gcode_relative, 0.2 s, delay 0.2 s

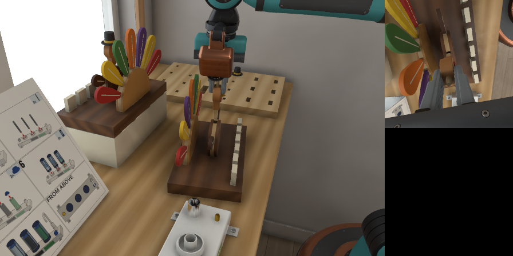R 578 115 214, 0 0 -100, -99 -16 0, 17. Base. Camera 395 855 554, 27 -82 -51, -95 -33 3

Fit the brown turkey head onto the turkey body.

G91 G1 X-0.1 Y0.1 Z-4.7 A0.0 B0.0 C0.0 S0.3
